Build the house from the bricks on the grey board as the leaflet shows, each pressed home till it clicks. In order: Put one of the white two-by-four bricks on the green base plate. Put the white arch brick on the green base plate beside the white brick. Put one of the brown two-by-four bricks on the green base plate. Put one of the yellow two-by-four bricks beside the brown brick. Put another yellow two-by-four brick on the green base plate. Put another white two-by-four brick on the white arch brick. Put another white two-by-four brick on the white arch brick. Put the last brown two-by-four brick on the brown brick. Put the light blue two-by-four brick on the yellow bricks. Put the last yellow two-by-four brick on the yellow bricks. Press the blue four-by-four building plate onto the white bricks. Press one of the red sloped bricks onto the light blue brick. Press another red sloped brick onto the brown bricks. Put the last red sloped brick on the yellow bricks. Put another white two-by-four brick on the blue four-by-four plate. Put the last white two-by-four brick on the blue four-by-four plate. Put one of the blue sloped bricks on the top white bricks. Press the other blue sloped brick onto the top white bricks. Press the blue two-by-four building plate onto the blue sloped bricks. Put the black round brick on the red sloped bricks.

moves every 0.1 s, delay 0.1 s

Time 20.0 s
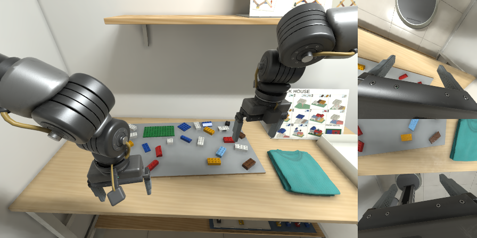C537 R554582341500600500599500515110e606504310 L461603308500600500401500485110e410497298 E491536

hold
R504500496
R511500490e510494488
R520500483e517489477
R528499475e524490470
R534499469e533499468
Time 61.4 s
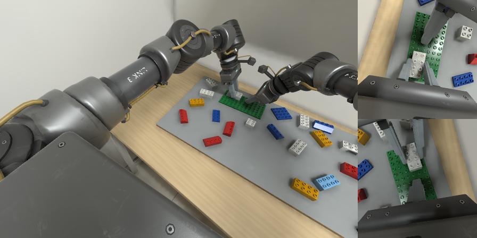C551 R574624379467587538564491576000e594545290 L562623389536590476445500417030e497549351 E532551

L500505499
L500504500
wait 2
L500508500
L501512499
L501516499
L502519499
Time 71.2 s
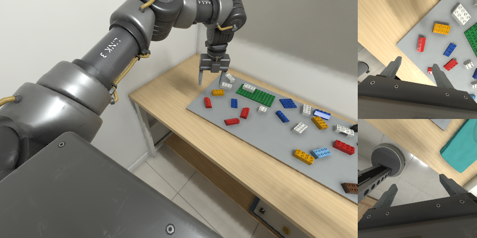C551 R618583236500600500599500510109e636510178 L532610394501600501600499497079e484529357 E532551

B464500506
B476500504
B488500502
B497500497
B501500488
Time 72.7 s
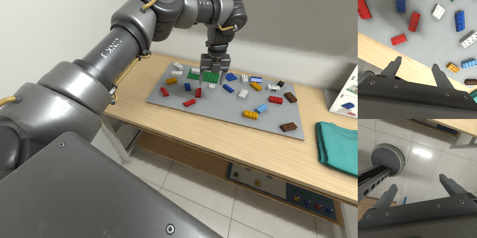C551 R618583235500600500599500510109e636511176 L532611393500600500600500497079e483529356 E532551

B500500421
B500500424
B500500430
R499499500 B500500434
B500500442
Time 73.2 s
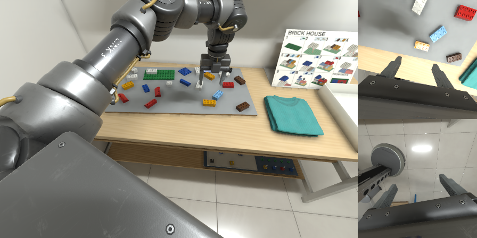C551 R618583235500600500599500510109e636511176 L532611393500600500600500497079e483529356 E532551

R499499501 B500500449
B500500459
L498500501 B500500469
R499500501 B500500481
L498500501 B500500491
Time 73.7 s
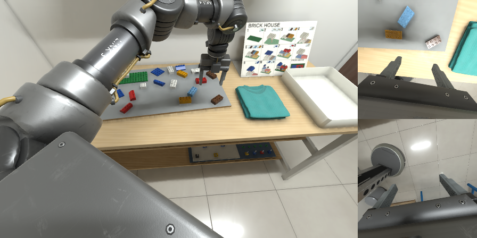C551 R618583235500600500599500510109e636510177 L531610393500600500600500497079e483529356 E532551

R499499502 L498500501 B505500500
B514500507
B525500513
B536501518
B546501522
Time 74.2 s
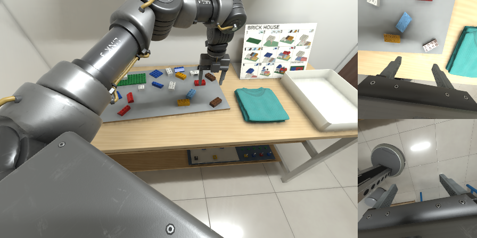C551 R618583236500600500599500510109e636510178 L531610394500600501600500497079e483529357 E532551

R501501504 L500503503 B554501524
B559501526
B564502530
B564502530
L499500501 B565502529
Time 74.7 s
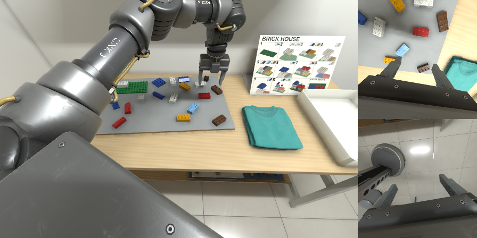C551 R618583235500600500599500510109e636510177 L531611393500600500600500497079e482529356 E532551

B562502527
B558501527
B552501523
B543501520
L499498498 B533501516
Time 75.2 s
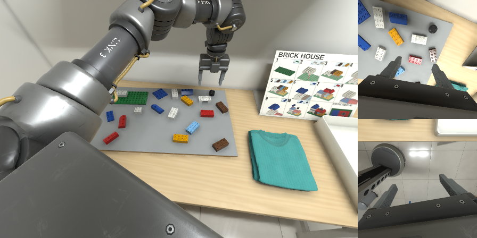C551 R618583235500600500599500510109e635510176 L531611393500600500600500497079e482529355 E532551

R498499497 L500498498 B522500510
B510500504
hold
hold
hold
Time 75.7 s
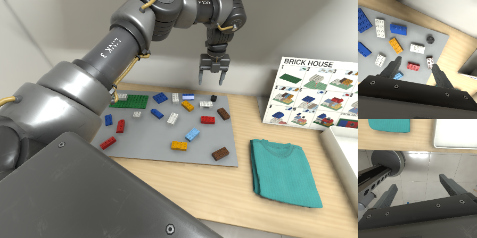C551 R618583235500600500599500510109e636510178 L531610394500600500600500497079e483529356 E532551

hold
hold
hold
hold
L500509498
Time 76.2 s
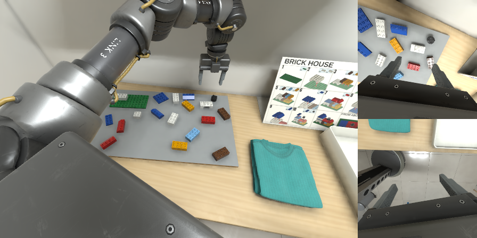C551 R618583235500600500599500510109e636510177 L531611393500600500600500497079e483529356 E532551

L501522499
L501538499
L501546499
L501548498
L501543497
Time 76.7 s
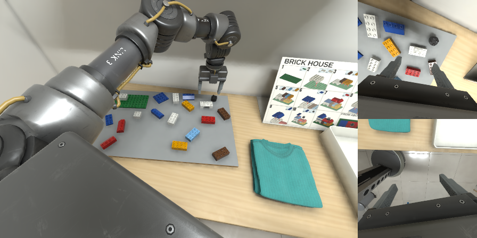C551 R618583235500600500599500510109e636510177 L532628393500600500600500497079e484540357 E532551

L501534497500501500500
L501524499
L501514500
L500508500
hold
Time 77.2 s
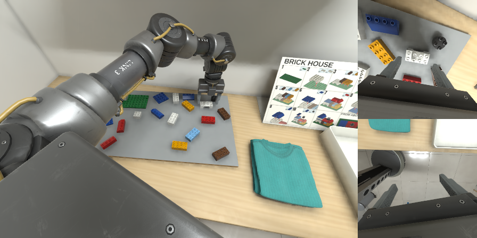C551 R618583235500600500599500510109e636510177 L532640392500600500600500496079e486548357 E532551

hold
L500500500
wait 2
L499503503500498500500
L498507506500497500500
L499514506
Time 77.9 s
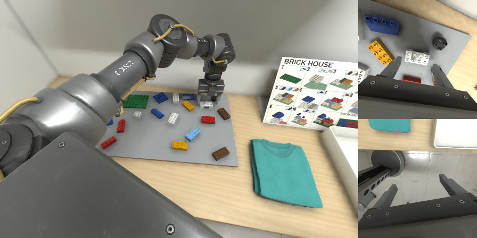C551 R618583235500600500599500510109e636510177 L532641393500600500600500498079e486549357 E532551

L500517503
L500512501
hold
hold
L499500500500500500460
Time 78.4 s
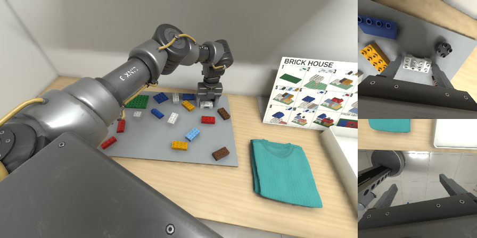C551 R618583235500600500599500510109e636510177 L532646394500600500600500499079e488553356 E532551

L500500500500500500460
L500501500500500500460
L500500500500500500460
L500500500500500500490
L500500500500500500490
L500500500500500500490
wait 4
L500489500
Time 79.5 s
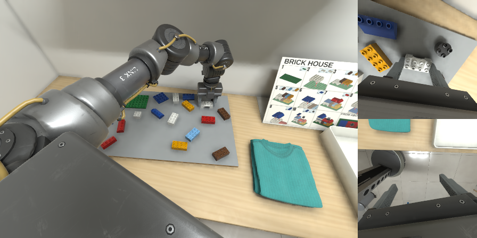C551 R618583235500600500599500510109e636510177 L532646394500600500600500499062e488553356 E532551

L497479500
L483475501
L465481500
L449487502500501500500
L442494503e440484517
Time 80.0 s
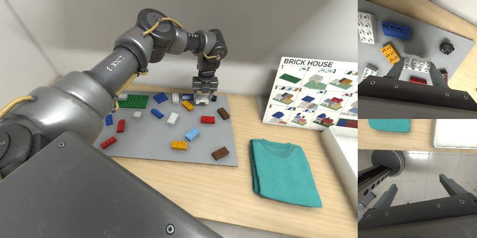C551 R618583235500600500599500510109e636510177 L520637395500600501600500499062e472544363 E532551

L439498503
L439498502
L439498502500501500500
L439498502
L438499502
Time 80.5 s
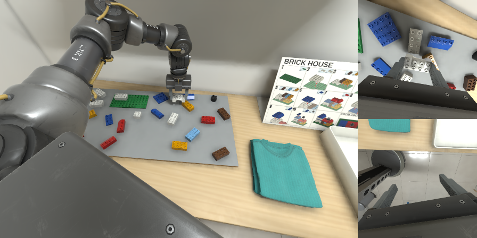C551 R618583235500600500599500510109e636510177 L490636396500600501600500497062e442540367 E532551

L438498503499501501500
L439498503
L439498502e450494489
L440498502500501500500e451497487
L440498502e451505485
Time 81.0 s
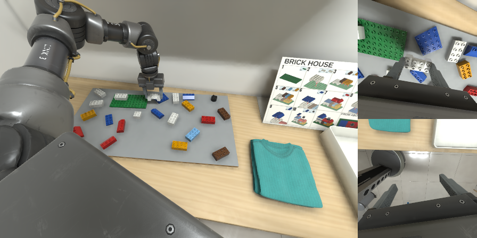C551 R618583235500600500599500510109e636510177 L459635397500600500600500496062e416538362 E532551

L439498503
L440499503
L445498503500501500500
L449499502
L458501501
